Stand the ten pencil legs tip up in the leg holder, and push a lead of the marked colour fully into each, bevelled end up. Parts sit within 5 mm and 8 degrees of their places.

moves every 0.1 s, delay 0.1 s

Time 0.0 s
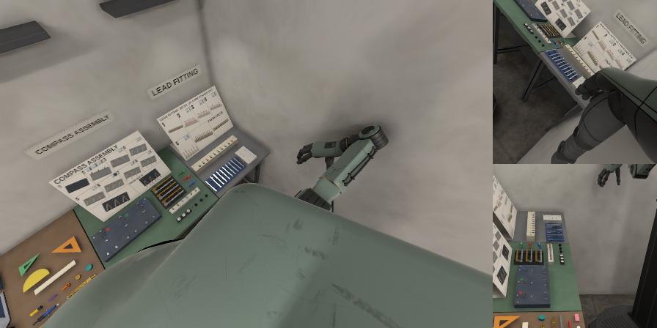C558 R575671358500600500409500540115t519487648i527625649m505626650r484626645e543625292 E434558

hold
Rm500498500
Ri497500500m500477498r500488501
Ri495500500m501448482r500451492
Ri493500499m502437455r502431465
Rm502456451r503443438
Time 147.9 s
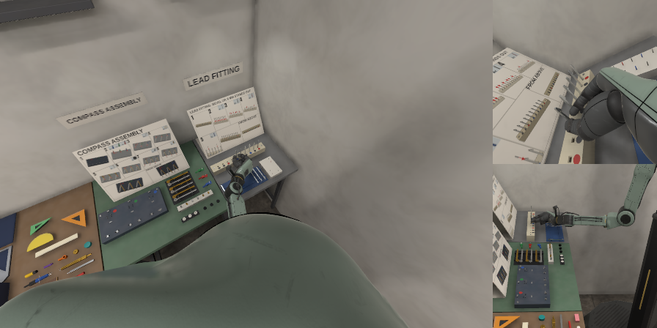C556 R485702400456534583590509543001t519542649i521571650m508553589r487549579e498662256 E514556

R511496485489500494500
R509498491486500493500
R507500494485500493500
R508499493482499491500
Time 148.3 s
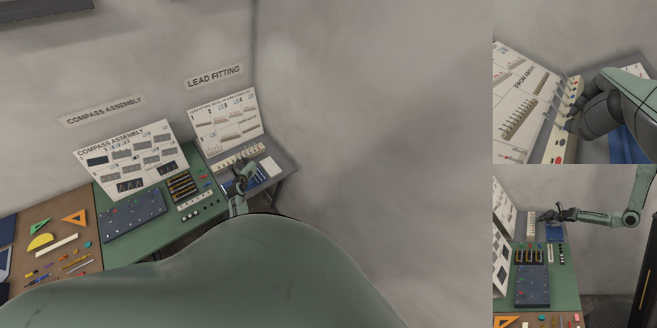C556 R490701393460550577590509542001t519542649i521571650m508553589r487549579e499662251 E514556

R510499491478499488500
R511499490475499486500
R512499490473499486500
R512500491472500486500
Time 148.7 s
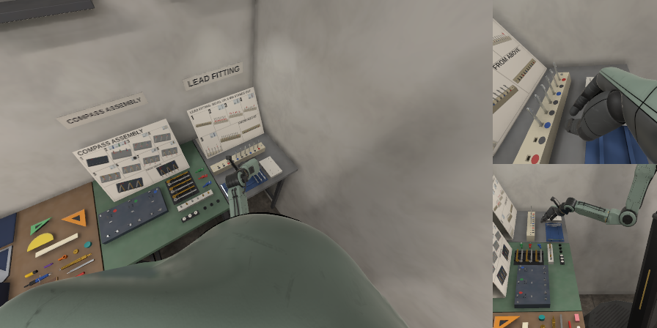C556 R495702389470577556591506540001t519542649i521571650m508553589r487549579e498662256 E514556

R512501491472500485500
R513502491471499485500
R513503491471500485500
R512504492472500484500
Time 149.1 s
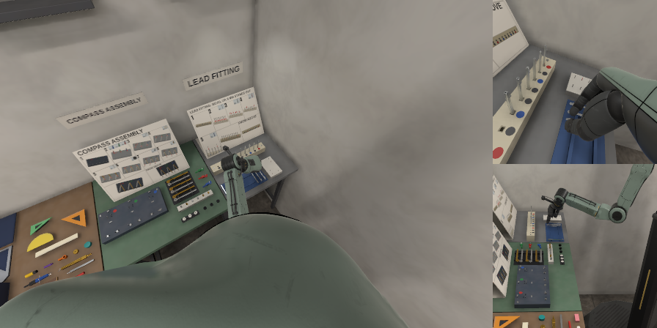C556 R501704382488598518592503539001t519542649i521571650m508553589r487549579e496659271 E514556

R510507494473500485500
R507510496476500487500
R504512499483500490500
R501511500490500494500
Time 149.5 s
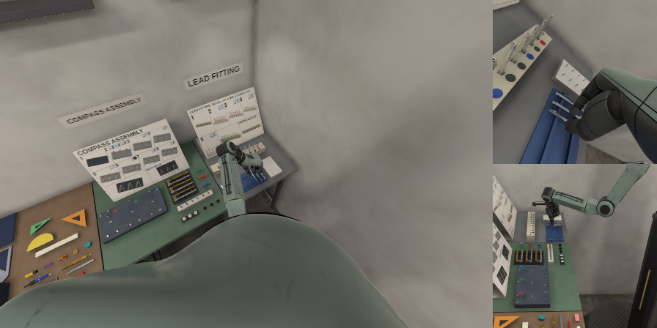C556 R506707377509597479592500539001t519542649i521571650m508553589r487549579e491652289 E514556

R500506500496500497500
R500501500
hold
hold
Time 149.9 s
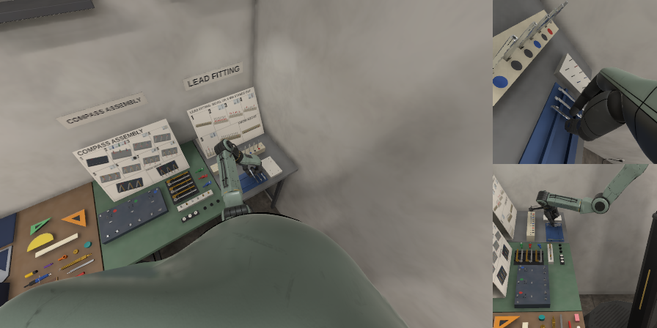C556 R506710377515594470592498539001t519542649i521571650m508553589r487549579e490649294 E514556

R500502500
R500504500
R499506500
R499506500
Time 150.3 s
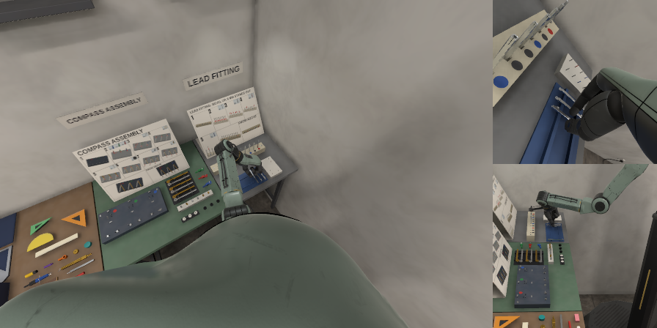C556 R507711377515594471592498539001t519542649i521571650m508553589r487549579e490649294 E514556

R499507500
R499507500
hold
R500504499t501504500i500497500
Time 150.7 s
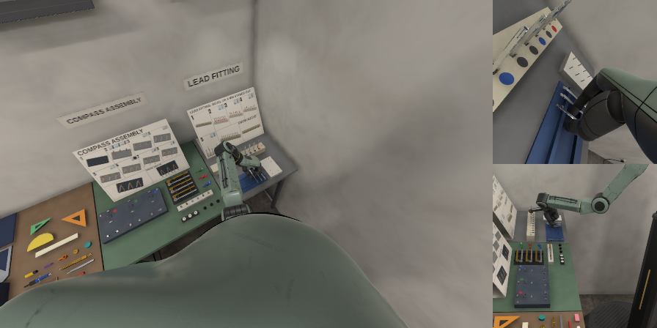C556 R506713377515594471592497539000t518542649i521571650m508553589r487549579e489649295 E514556

Rt501505500i501496500
Rt501506500i501495500
Rt501505500i501494500
Rt501502500
